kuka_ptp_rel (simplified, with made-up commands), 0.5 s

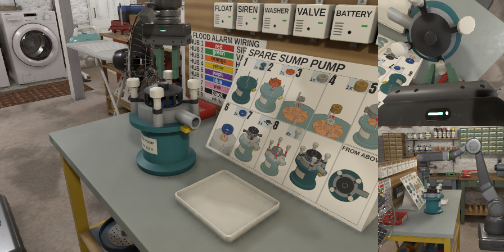R joints 1 28 65 0 87 146, 575 -79 213, 0 0 -100, -54 84 0, 28. Torso joints 382. Base. Camera 156 -691 396, 57 72 -41, 78 -62 -1

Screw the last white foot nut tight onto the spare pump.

PTP_REL {A1 -0.01, A2 0.10, A3 -0.13, A4 0.00, A5 0.13, A6 17.49}
GRIP(42.9)
